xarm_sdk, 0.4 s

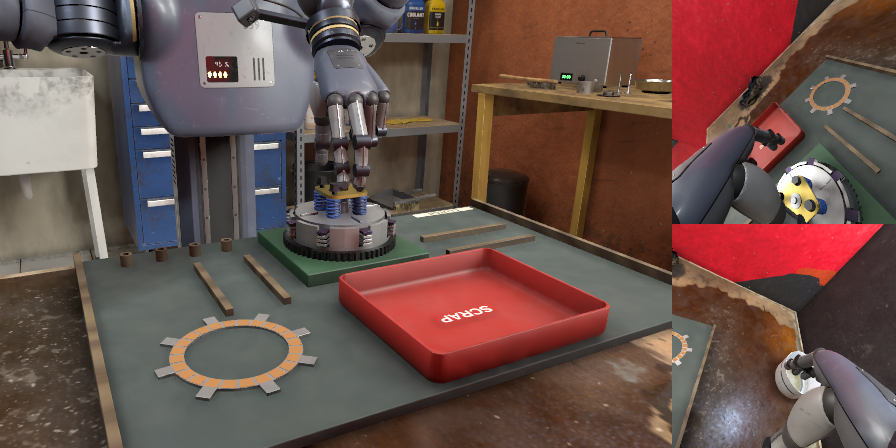R 461 -346 297, 0 0 -100, 92 -39 0, 96, tips 15 -12 123, 21 106 124, 4 106 125, -13 107 122, -28 104 102. L 467 26 126, 0 0 -100, -99 12 0, 96, tips 16 12 123, 24 -106 124, 7 -106 125, -10 -41 66, -22 -39 60. Camera 1061 -232 268, -87 38 -31, 40 92 2
right.set_servo_cartesian([461.1, -345.6, 296.8, 179.9, 0.0, 67.3])
right.set_gripper_position(850)
right.move_thumb(15.0, -12.0, 123.1)
right.move_index(21.1, 105.6, 124.2)
right.move_middle(4.0, 106.3, 125.3)
right.move_ring(-12.5, 106.7, 121.6)
right.move_little(-28.1, 104.4, 102.2)
left.set_servo_cartesian([467.3, 25.6, 126.0, -179.9, -0.1, -96.6])
left.set_gripper_position(850)
left.move_thumb(15.6, 12.3, 123.0)
left.move_index(24.0, -105.7, 124.3)
left.move_middle(6.7, -106.0, 125.5)
left.move_ring(-9.8, -40.7, 65.9)
left.move_little(-21.8, -38.6, 59.7)

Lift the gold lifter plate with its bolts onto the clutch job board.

right.set_servo_cartesian([461.0, -345.8, 296.7, 179.9, 0.0, 67.3])
left.set_servo_cartesian([463.6, 29.0, 134.0, -180.0, 0.0, -114.3])
left.set_gripper_position(645)
left.move_thumb(14.6, -4.7, 124.0)
left.move_index(24.0, -90.7, 125.3)
left.move_middle(6.7, -94.0, 125.5)
left.move_ring(-9.9, -40.9, 65.7)
left.move_little(-21.6, -38.6, 59.9)
